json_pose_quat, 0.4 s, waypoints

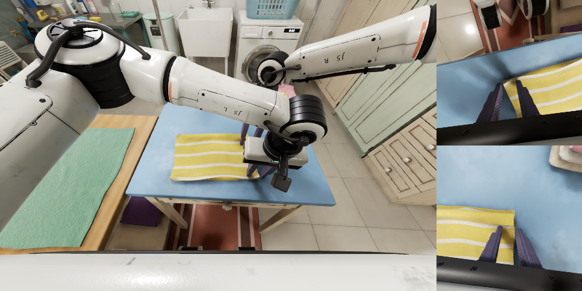R 483 -108 818, 0 7 -100, -7 -100 -7, 32. L 356 -118 819, 16 4 -99, 11 99 6, 32. Base. Head 0 52. Camera 145 0 1230, 61 0 -79, 0 -100 0
{"right": {"position": [0.483, -0.108, 0.818], "rotation": [0.034, -0.999, 0.036, 0.001], "gripper": 0.032}, "left": {"position": [0.356, -0.118, 0.819], "rotation": [0.078, 0.058, 0.995, 0.027], "gripper": 0.032}, "base": [0.000, 0.000, 0.000], "head": [0.001, 0.909]}

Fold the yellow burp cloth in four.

{"right": {"position": [0.484, -0.107, 0.811]}, "left": {"position": [0.356, -0.118, 0.813]}}
